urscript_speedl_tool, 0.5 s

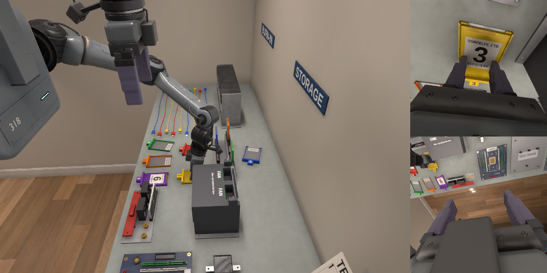R -135 207 470, 0 100 0, 1 0 -100, 94. L -83 782 830, -22 97 -1, 2 0 -100, 44. Base. Camera 806, -2 58 82, 100 4 0

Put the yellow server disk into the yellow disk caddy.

speedl(in_tool([0.000, 0.000, 0.000, 0.00, 0.00, 0.00]), a=5) # right
rq_move(0) # right
speedl(in_tool([0.004, -0.002, -0.045, 0.00, 0.16, 0.00]), a=5) # left
rq_move(36) # left
set_base([0.000, 0.000, 0.000])
